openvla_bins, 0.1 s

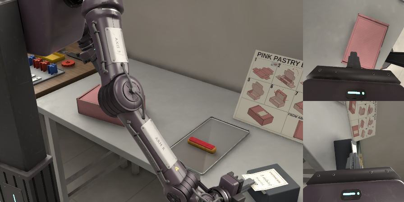R 289 244 1115, 77 -17 61, 14 -89 -43, 0. L -219 -125 1653, 42 84 34, -26 47 -84, 0. Base. Camera 836, -2 -88 -48

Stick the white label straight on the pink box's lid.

128 125 126 128 128 128 11 128 128 128 128 128 128 4 128 128 128
